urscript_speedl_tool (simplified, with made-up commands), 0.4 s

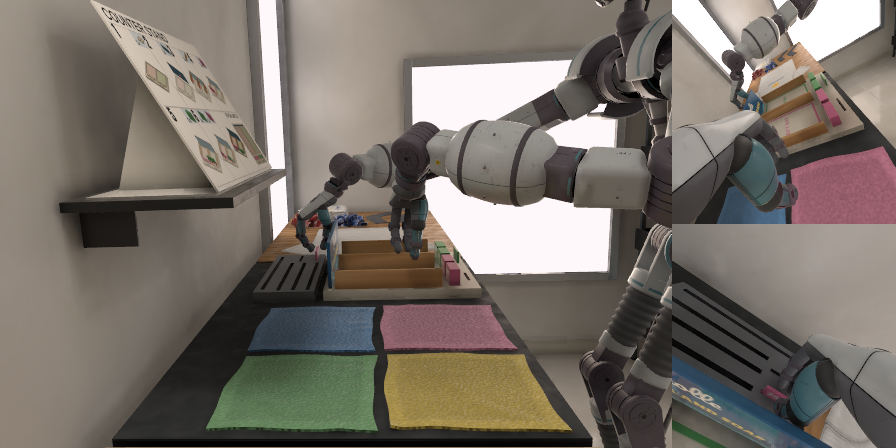R -74 360 1616, 8 100 0, -99 8 7, 16, tips 21 40 153, 30 76 155, 6 77 154. L 153 270 1152, -1 100 0, 19 0 -98, 47, tips 21 -24 153, 30 -91 155, 5 -92 155. Base. Camera 434, -1 18 98, 100 4 0

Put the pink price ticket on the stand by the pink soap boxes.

right: speedl(in_tool([0.000, 0.001, 0.019, 0.00, 0.00, 0.00]), a=5)
right: rq_move(220)
right: set_thumb([0.000, 0.000, 0.000])
right: set_index([0.000, 0.000, 0.000])
right: set_middle([0.000, 0.000, 0.000])
left: speedl(in_tool([0.000, 0.000, 0.000, 0.00, 0.00, 0.00]), a=5)
left: rq_move(154)
left: set_thumb([0.000, 0.000, 0.000])
left: set_index([0.000, 0.000, 0.000])
left: set_middle([0.000, 0.000, 0.000])
set_base([0.000, 0.000, 0.000])
